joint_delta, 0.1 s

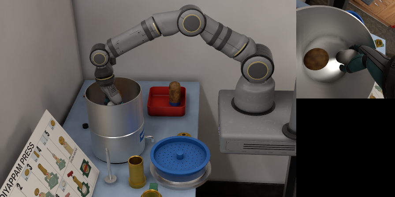R joints 2 48 13 68 -5 71 -137, 561 38 939, 41 -28 -87, -73 48 -49, 68, tips 13 31 104, 20 111 91, 3 113 98. Torso joints 583. Base. Camera 237 1311 1780, 12 -84 -53, -99 -11 -5

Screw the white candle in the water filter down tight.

R500499500501500499501472t503516495i498495504m500484508 B500500500
